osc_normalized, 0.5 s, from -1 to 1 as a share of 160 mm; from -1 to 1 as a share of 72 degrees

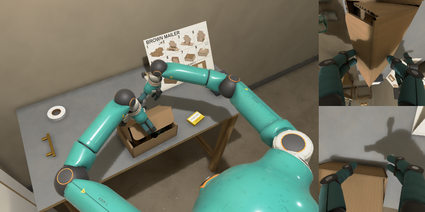R 682 -95 106, 25 9 -96, 11 -99 -7, 70, tips 0 -44 146, 12 43 147, -12 43 147. L 542 7 150, 10 -39 -91, 99 -4 13, 70, tips 0 44 145, 12 -44 147, -12 -43 147. Base. Camera 4 329 930, 55 -40 -74, -58 -81 1

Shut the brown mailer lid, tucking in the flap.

[-0.038, 0.304, -0.171, -0.035, -0.003, 0.073, -0.11, 0.000, 0.000, 0.000, 0.000, 0.000, 0.000, 0.000, 0.000, 0.000, 0.168, -0.008, -0.104, 0.004, 0.082, 0.001, -0.10, 0.000, 0.000, 0.000, 0.000, 0.007, -0.002, 0.000, 0.000, 0.000, 0.000, 0.000, 0.000]
